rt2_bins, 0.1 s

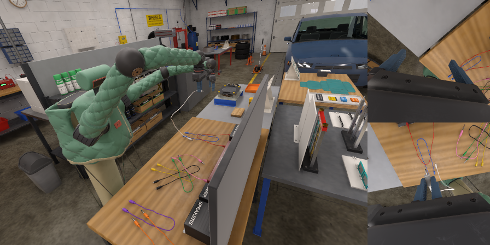R 736 98 410, -1 0 -100, -40 -92 1, 12. L 838 494 283, -1 0 -100, 18 -98 0, 110. Base. Camera 755 -1054 814, -12 86 -49, 99 8 -10

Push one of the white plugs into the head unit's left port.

0 142 136 108 128 128 126 255 128 128 128 128 128 128 0 128 128 128
